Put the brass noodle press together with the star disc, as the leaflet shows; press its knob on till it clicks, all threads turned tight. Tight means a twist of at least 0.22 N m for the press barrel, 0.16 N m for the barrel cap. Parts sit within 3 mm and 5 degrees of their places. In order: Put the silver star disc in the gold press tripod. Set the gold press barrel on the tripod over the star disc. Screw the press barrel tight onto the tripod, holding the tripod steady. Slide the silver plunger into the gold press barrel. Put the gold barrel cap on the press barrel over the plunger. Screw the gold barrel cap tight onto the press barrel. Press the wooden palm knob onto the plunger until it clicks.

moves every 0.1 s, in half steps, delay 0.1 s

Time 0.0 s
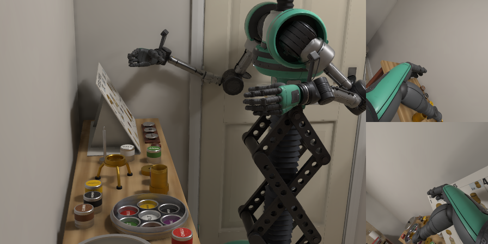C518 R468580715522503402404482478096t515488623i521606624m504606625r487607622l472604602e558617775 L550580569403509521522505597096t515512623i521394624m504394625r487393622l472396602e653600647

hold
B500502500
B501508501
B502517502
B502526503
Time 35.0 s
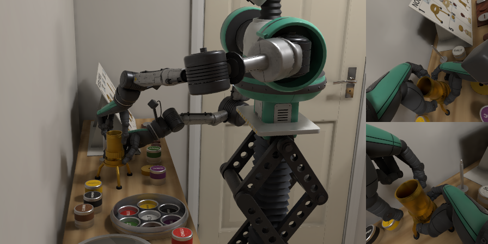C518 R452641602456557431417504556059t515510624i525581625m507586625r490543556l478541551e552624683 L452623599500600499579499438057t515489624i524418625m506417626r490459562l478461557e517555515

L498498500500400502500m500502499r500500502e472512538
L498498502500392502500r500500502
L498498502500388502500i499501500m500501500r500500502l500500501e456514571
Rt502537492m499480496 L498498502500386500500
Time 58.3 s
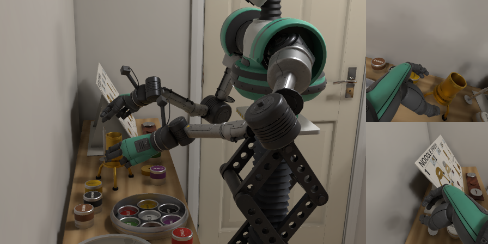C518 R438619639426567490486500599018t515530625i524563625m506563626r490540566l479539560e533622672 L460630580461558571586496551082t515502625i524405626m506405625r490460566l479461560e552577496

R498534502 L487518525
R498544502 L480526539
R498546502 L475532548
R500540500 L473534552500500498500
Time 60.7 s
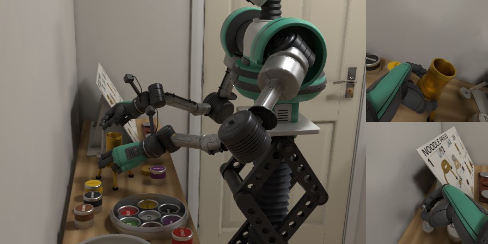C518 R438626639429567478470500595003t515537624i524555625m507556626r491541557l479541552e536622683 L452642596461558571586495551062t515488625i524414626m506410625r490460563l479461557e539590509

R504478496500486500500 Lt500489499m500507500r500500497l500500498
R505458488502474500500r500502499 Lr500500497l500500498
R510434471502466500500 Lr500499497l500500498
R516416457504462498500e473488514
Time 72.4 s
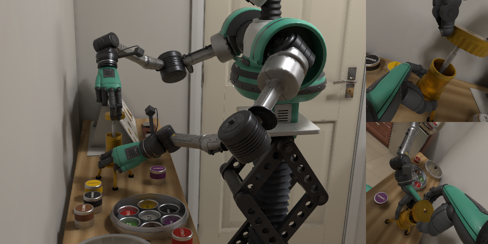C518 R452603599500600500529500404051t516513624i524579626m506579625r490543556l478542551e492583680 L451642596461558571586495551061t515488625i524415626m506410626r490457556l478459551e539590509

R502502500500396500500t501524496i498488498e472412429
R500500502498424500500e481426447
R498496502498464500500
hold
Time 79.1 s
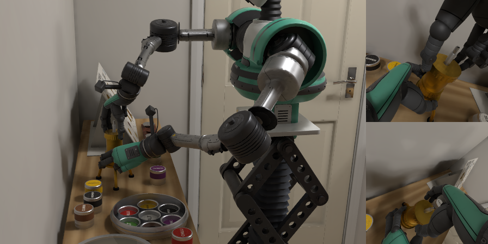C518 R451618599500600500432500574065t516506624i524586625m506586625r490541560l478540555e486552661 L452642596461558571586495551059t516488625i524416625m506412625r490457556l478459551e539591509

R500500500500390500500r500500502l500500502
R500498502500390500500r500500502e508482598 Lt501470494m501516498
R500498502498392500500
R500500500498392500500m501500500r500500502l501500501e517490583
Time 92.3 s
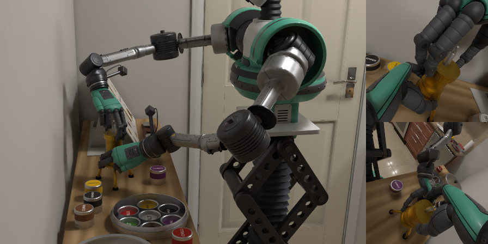C518 R451619599500600499568499426060t516509625i524584626m506584625r490540566l478539560e486564676 L451642596461558571586495551059t516487625i524416625m507411625r490457556l478459551e539590509

Rt500499500i500495500m500495500
R500498502502496502500i500495500m500495500
Rt500506499i500497499m500497499l501500499
R498500502502514502500t501519498i499492499m500492498r500500497l501501498 Lt502468493i498516499m499518497
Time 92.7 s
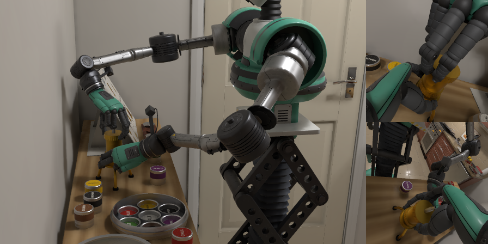C518 R452619598501600499585499447055t515509625i524580626m506579626r490540566l478539560e486564666 L451642596461558571586495551059t516487625i524416625m507411625r490457556l478459551e539590509

R496500504502556502500t502530495i499486498m500487496l501500497e498496570
R498500504502594502500t502531494i499484498m500485496r500500497l501500497 Lt502467492
R498500506500614500500t502532493i498481497m500482495r500500497
R498500504498614500500t502531493r500500497l500500498e518482611
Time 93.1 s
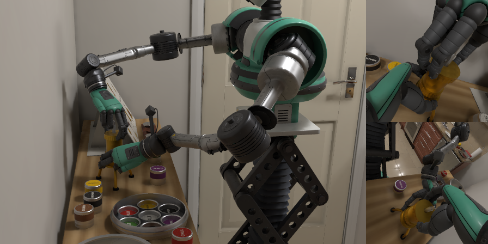C518 R451619598500600501562501422051t515513624i524579625m506579625r490540563l479539557e487564678 L452642596461558571586495551059t515487625i524416626m506411625r490457556l478459551e539590509

R500500504498606500500t503531493r500500497l500500498
R500500502500598502500r500500497l500500498
R498500502500590502500
R500500502500584500500r500501497l500501498
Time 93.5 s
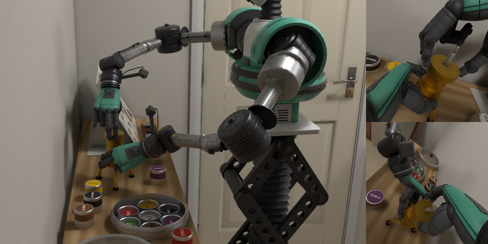C518 R451619599500600500493500400051t515513624i524579625m507579625r490540560l479539554e490559696 L452642596461558571586495551059t515487624i524416626m506411625r490457556l478459551e539590509

R500500504500582500500
R502500502500584500500
R502500502500590500500t503531493r499501499l500501499
R502500502500596500500
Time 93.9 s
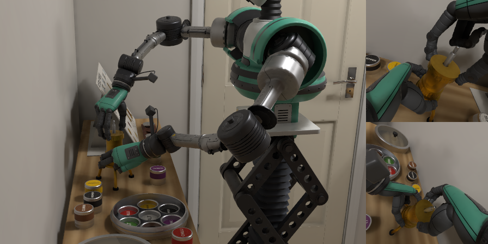C518 R451619599500600500433500426051t515513624i524579625m507579625r490541557l479540552e490553697 L451642596461558571586495551059t515487624i524416626m506411625r490457556l478459551e539590509

R502500502502606500500
R502500502502614500500t503531493r500502499l500501499e479510421
R502500500502618502500
R502500500502612502500
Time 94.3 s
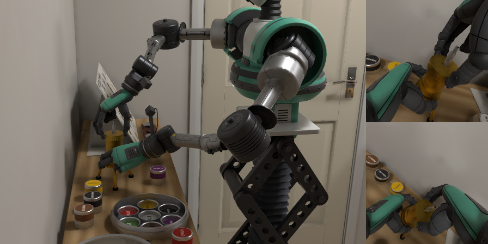C518 R451619599501600499402501482051t516513625i524579626m507579625r490542556l478541551e487555688 L451642596461558571586496551059t515487624i524416626m506411625r490457556l478459551e539590509

R502500500502598500500e495518410
R502500502502580500500
R502500502502562500500t507532493m498482495
R504500502502546500500
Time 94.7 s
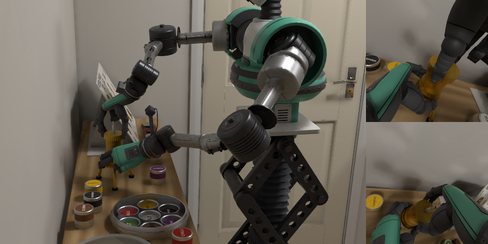C518 R451619599500600499412500548051t512513624i525578626m507579625r490543556l478542551e486559671 L451642596461558571586495551059t514487624i524416626m506411625r490457556l478459551e539589509

R504500502500526498500t512532493
R504500504500512498500
Rt515532493
hold
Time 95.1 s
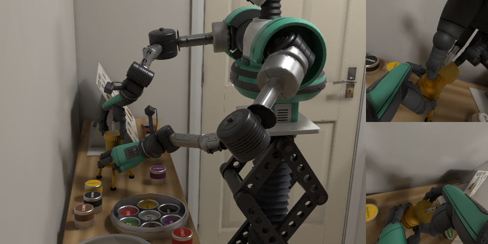C518 R451619598500600499424500565050t512513624i525577626m507579625r490543556l478542551e486561665 L451642596462558572586495550059t514486624i525416626m506410625r490457556l478459551e539589509

R506502504500498500500t506522497i497489498m499487497 Lt505469493m499520497
R504500504500484500500t500505500i499497500m500497500
R504500504502474498500t498499500i500501500m500501500e497490520
R504500504502482498500t497499500i500501500m500501500
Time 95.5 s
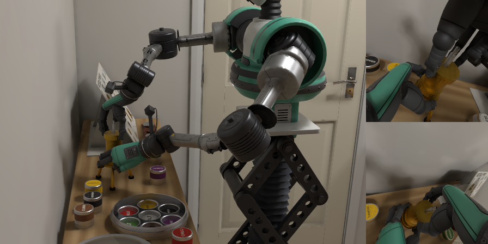C518 R451619598499600499421500562052t515512625i526578626m507580626r490543556l478542551e486560666 L451642595461558572586496550059t514486624i525416626m507410625r490457556l478459551e539589509

R504500504500492500500t497499500i500501500m500502500
Rt499499500i500501500m500503500
Rt500495500i499506500m500507500r500499502l500499501
Rt501493500i498510500m500508500r500496504l501498505
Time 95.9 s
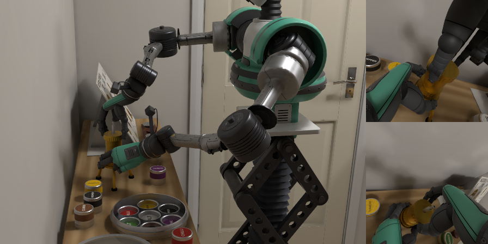C518 R451619599500600500416500555057t513509625i526581626m507582626r490543556l478542551e486559669 L451642596461558571586496551059t515486624i524416626m506410625r490457556l478459551e539590509

Rt502495500i498508500m500505500r500499505l500499504
R500498500t502499500i499503500r500499503l501498504
R502486504500502500500r500501504l501499504
R505474512500506500500i500499500l501499504
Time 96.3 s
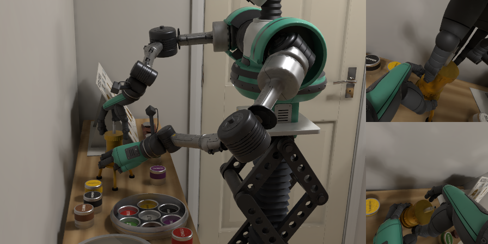C518 R451619599500600500416500555070t514504625i524590626m507589626r490541561l478540555e486559669 L452642596461558571586496551059t515487624i524416626m506411625r490457556l478459551e539590509

R518476541500510500500r500500503e498484536
R532488572500510500500r500500502e500470564
R540502596500510500500e505472582
R542512602500512498500t500501500m499498500r500499502e511468586
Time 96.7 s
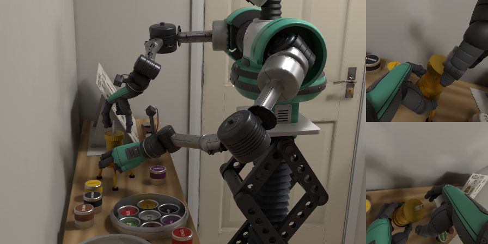C518 R455615606499600499419500559069t515504625i524589626m507589626r490541564l479539559e485556675 L452642596461558571586496551059t516487624i524416626m506411625r490457556l478459551e539590509

R546524604502512498500t500506500i500494500m499492500e515480583
R546530602502512498500t500511500i500490500m500489500e521492583
R546536602502512498500i500490500m500495500
R542534600500512500500t500503500i500496500m500496500
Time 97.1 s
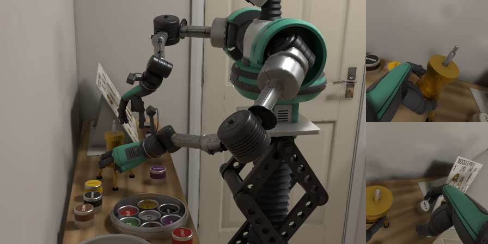C518 R464619627500600499424500565057t515510625i524583626m506582626r490540566l479539559e488552693 L452642596461558571586496551059t516487624i524417626m506411625r490457556l478459551e539590509

R544542600502512500500t500502500i500498500
R544542598502512498500t500505499i499496499m500495499r500500499
R542546596502510498500t500500499i500499500m500499500r500500499e548514575
R539550590500510500500t500500499r499500500e550510567
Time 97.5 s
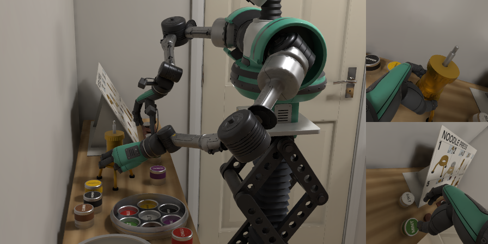C518 R473627647500600500430500571046t515516624i524577626m506577625r490540566l479539559e496555710 L452642596461558571586496551059t515488624i524417626m506412625r490457556l478459551e539590509

R532552574500512500500t500499500r500500501
R523552555500512500500m500501500
R512542531502510500500
R505530514502508500500
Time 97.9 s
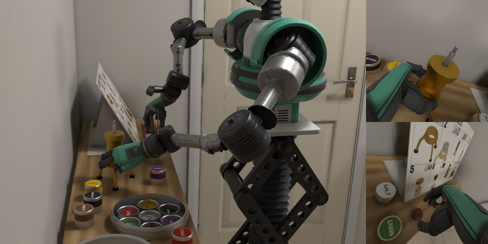C518 R480638663500600499436500577047t515516624i524578626m506577626r490540566l479539559e505558721 L452642596460558571586496551059t515488624i524417626m506412625r490457556l478459551e539590509

R502516502
hold
hold
hold
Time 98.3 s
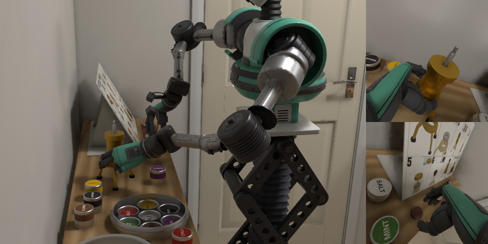C518 R480642665500600500439500579047t515516624i524578626m506578626r490540566l479539559e505560721 L452642596460558571586496551059t515488624i524417626m506412625r490457556l478459551e539590509

hold
hold
R498500498 Lm500517497
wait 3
R498510502
R498522502
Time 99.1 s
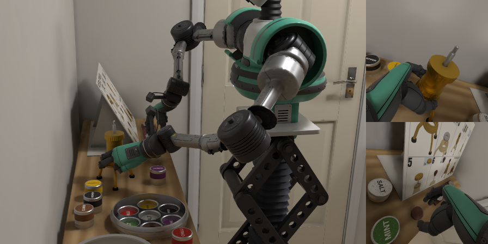C518 R480642664500600500438500579047t515516624i524578626m506578626r490540566l479539559e505560721 L452642596461558571586496551059t515488624i524417626m506412625r490457556l478459551e539590509

R498532502500502500500
R500536500
R500534500e491510488
R500526498t500502501i500496500m500497500
